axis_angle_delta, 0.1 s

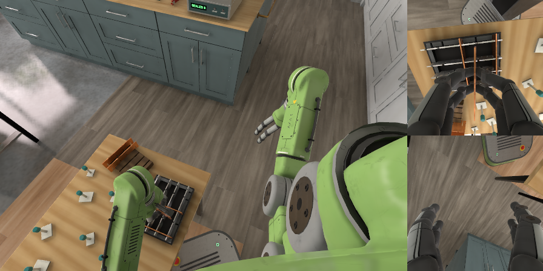R 384 -414 973, 0 0 -100, 19 98 0, 126, tips 18 -74 147, 18 74 147, -18 74 147, -18 -74 147. L 296 87 875, 1 1 -100, -67 74 0, 0, tips 19 5 146, 18 -7 146, -18 -6 145, -18 6 145. Base. Camera 97 -23 1591, 51 -17 -84, -32 -95 0

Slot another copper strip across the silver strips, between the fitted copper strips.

right position: 0.0 0.0 0.0
left position: -1.7 -0.7 -1.0; rotation: -0.06 0.03 1.00 7.0; thumb: 0.0 -2.4 -1.6; index: 0.0 3.4 -2.3; middle: 0.0 3.4 -2.4; ring: 0.0 -3.3 -2.3
base: 0.0 0.0 0.0
